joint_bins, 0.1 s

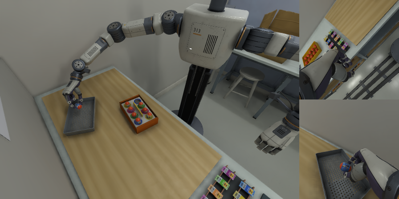R joints 56 67 -75 62 138 -27 -33, 639 -499 84, 23 41 -88, 97 -8 22, 15, tips 15 25 125, 15 67 125, 6 44 67, -10 41 60, -21 40 55. L joints 104 92 -115 120 84 -62 -2, 392 399 138, -27 16 -95, -82 48 31, 18, tips 15 -30 124, 21 -63 126, 4 -63 125, -13 -64 122, -28 -66 109. Torso joints 737. Base. Camera 897 130 688, -61 -35 -71, -52 86 2

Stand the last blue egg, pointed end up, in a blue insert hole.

111 135 143 146 138 137 99 1 128 128 128 128 128 128 128 128 128 128 128 127 128 128 128 128 128 128 128 128 128 128 48 128 128 128 128 128 128 128 128 128 128 128 128 128 128 128 128 128 128 128
